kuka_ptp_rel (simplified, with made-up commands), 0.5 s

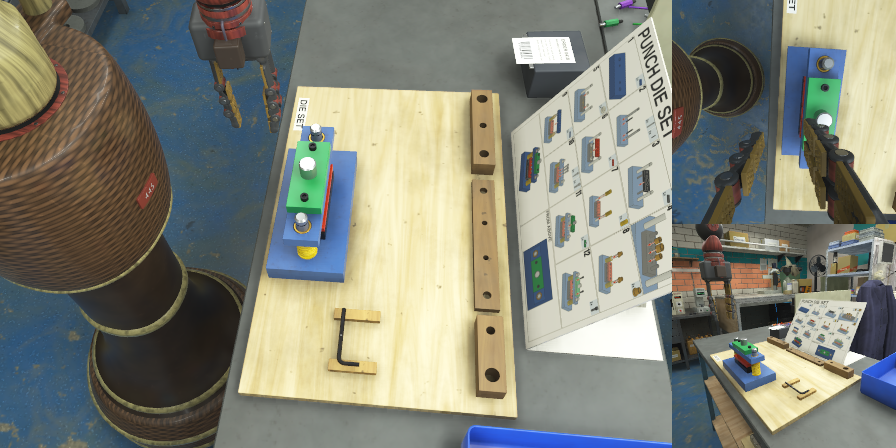R joints -11 -9 39 118 1 31 84, 396 71 1139, 1 1 -100, 96 27 1, 44. Torso joints 421. Base. Camera 713 -472 1774, -19 51 -84, 96 28 -5

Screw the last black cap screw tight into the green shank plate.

PTP_REL {A1 0.19, A2 -0.39, A3 -0.04, A4 0.37, A5 -0.09, A6 -0.10, A7 -0.06}
GRIP(70.1)
